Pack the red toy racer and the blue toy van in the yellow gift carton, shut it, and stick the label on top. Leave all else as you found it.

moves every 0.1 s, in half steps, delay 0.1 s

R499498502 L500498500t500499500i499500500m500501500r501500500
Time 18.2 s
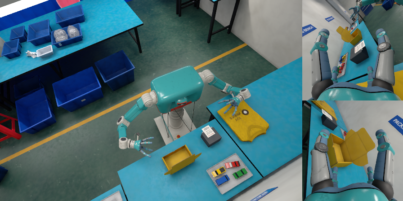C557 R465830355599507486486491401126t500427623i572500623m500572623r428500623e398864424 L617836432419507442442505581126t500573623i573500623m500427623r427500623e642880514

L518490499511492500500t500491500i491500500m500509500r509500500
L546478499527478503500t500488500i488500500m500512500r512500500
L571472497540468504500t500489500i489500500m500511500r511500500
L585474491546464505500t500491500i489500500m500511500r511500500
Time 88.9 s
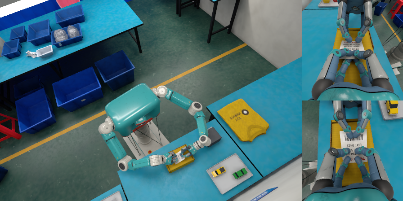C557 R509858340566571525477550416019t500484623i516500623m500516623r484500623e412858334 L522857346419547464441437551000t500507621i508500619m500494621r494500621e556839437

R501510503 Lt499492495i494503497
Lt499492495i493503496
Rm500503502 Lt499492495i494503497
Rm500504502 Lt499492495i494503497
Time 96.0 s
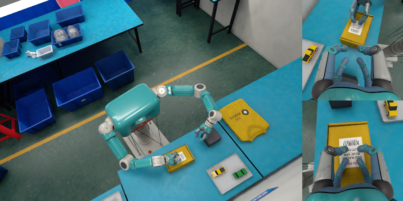C557 R513859340567570525478550416032t500477623i524500623m500522622r476500623e415858335 L555834371447567448417447518034t500524623i523500623m500476623r476500623e567817467

hold
R500480500t500497500i503500500m500507502r495500501e502484490 Lt500503500i503500500m500498500r498500500
R496452500t500488501i511500501m500518502r484500501 Lt500511500i511500500m500489500r489500500
R473434497500504500500t500480500i519500500m500524500r478500500 Lt500519500i519500500m500481500r481500500
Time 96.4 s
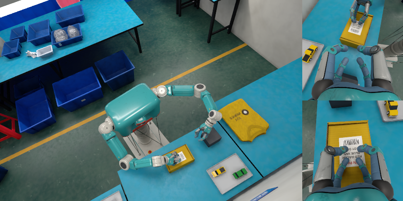C557 R513858340566571525478550416033t500476623i524500623m500522623r477500623e415857335 L555834371447567448417447518035t500524623i524500623m500476623r476500623e567817467

R447438496501510498500t500475500i525500500m500526500r474500500 Lt500525500i525500500m500474500r475500500
R423450490499514497500t500480500i521500500r480500500 Lt500520500i521500500m500479500r479500500
R410462486499516497500
R405466487502516496500
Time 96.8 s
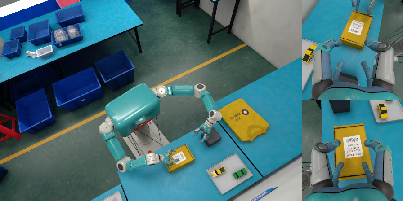C557 R502846338569570520473550418083t500452623i546500624m500548624r452500624e410854330 L555834371447567448417447518081t500548624i546500624m500454624r454500624e567817467

R405468488502516496500
R405468488501516498500
R407468487501516498500m500501500
R417470490501514498500
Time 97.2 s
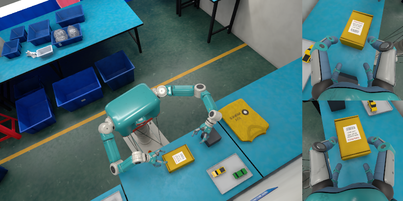C557 R482839335572568511464552422092t500447624i552500624m500552623r447500624e396858326 L555834371447567448417447518092t500553623i552500623m500448623r448500624e567817467

R432476492501510498500
R460486496500506500500
R487494499
hold
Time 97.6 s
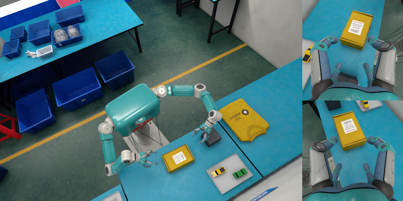C557 R467834333574567506458552426092t500447624i553500624m500553623r447500624e386858324 L555834371447567448417447518092t500553623i552500623m500448623r447500624e567817467

hold
hold
R499496502
hold
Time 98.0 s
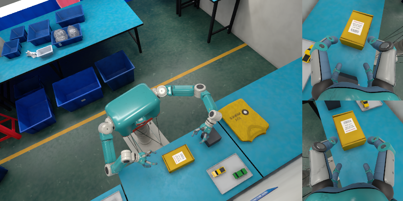C557 R467834333574567506458552426092t500447624i553500624m500553623r447500624e386858324 L555834371447567448417447518092t500553623i552500623m500448623r447500624e567817467

hold
hold
hold
hold
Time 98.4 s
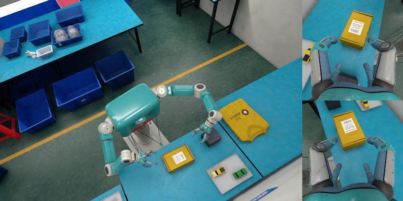C557 R467834333574567506458552426092t500447624i553500624m500553623r447500624e386857324 L555834371447567448417447518092t500553623i552500623m500448623r447500624e567817467

done
